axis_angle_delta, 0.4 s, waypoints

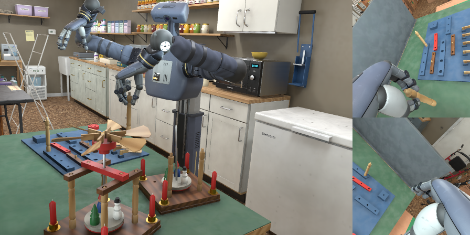R 461 -228 413, 0 0 -100, 100 0 0, 96, tips 15 -12 123, 21 106 124, 4 106 125, -13 107 122, -28 104 102. L 590 303 269, 1 -1 -100, -50 87 -1, 7, tips 15 -33 124, 24 -57 125, 6 -55 125, -10 -42 56, -22 -42 51. Base. Camera 1237 1057 466, -74 -63 -24, -66 75 5

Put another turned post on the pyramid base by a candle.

right position: 0.0 0.0 -0.1
left position: -0.7 10.5 -5.1; rotation: 0.23 0.16 0.96 2.5; gripper: 0.0; thumb: 0.1 -0.8 -0.2; index: -0.1 0.4 -0.1; middle: 0.0 0.4 -0.2; ring: 0.0 0.0 0.0; little: 0.0 0.0 0.0
base: 0.0 0.0 0.0
